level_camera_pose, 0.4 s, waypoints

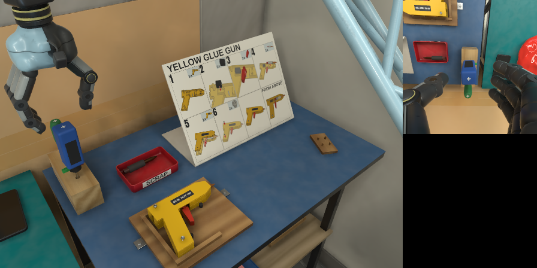R -294 367 576, -2 100 -2, -80 -2 -60, 79, tips 0 -52 176, 30 50 178, 0 50 178, -30 51 178. Camera 1407, 0 60 80, 100 1 0
R426592394498600498420498440079t500500500i500500500m500500500r500500500

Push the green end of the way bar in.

R422596400498600499425498434080
